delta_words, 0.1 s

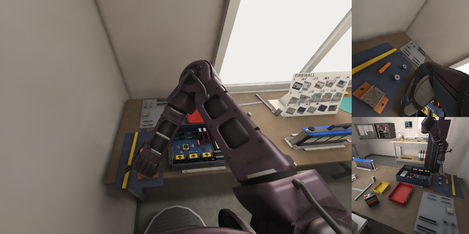R -104 520 228, 0 100 0, -10 0 99, 32, tips 13 9 93, 13 70 93, 5 37 63, -8 34 56, -18 33 50. Base. Head -12 48. Camera 663, 0 74 67, 100 0 0

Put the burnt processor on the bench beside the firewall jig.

R right 47 down 1 away 35 tipaway 0 close 1t500500500i500498499m500500499r500499500l500499500 B500500500
